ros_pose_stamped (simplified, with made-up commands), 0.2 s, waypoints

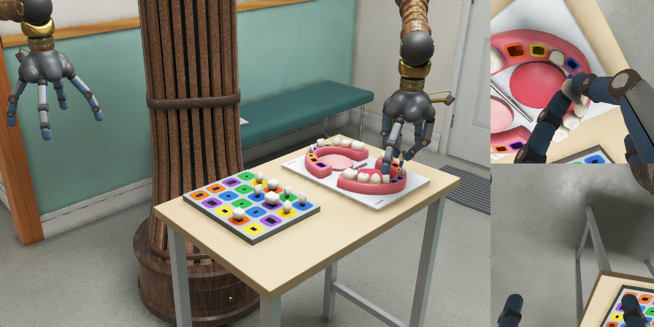R 556 -377 232, 0 0 -100, 0 100 0, 195, tips 0 -110 179, 109 0 179, 0 109 179, -109 0 179. L 685 532 118, 0 0 -100, 71 71 0, 8, tips 0 13 179, 116 0 177, 0 -15 178, -115 0 177. Base. Camera 1859 -44 689, -89 11 -43, 13 99 -2
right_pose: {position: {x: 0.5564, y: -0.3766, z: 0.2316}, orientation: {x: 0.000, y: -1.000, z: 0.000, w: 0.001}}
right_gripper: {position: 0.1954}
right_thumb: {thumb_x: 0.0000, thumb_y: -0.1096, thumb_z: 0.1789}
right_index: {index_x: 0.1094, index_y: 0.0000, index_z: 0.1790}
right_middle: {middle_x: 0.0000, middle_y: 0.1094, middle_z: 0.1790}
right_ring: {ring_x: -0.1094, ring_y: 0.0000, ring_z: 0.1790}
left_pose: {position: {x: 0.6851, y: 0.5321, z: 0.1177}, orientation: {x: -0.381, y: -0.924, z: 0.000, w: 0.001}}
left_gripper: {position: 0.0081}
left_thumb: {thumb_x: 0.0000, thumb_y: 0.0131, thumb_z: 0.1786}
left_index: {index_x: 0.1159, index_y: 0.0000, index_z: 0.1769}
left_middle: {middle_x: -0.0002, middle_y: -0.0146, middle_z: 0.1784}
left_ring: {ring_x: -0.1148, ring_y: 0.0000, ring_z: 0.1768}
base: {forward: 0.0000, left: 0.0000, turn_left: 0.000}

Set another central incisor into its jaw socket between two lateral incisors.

right_pose: {position: {x: 0.5564, y: -0.3764, z: 0.2317}, orientation: {x: 0.000, y: -1.000, z: 0.000, w: 0.001}}
left_pose: {position: {x: 0.6856, y: 0.5305, z: 0.1057}, orientation: {x: -0.382, y: -0.924, z: -0.001, w: 0.001}}
left_gripper: {position: 0.0000}
left_thumb: {thumb_x: 0.0000, thumb_y: 0.0032, thumb_z: 0.1734}
left_index: {index_x: 0.1160, index_y: 0.0000, index_z: 0.1769}
left_middle: {middle_x: -0.0002, middle_y: 0.0003, middle_z: 0.1697}
left_ring: {ring_x: -0.1149, ring_y: 0.0000, ring_z: 0.1767}
base: {forward: 0.0001, left: 0.0000, turn_left: 0.000}
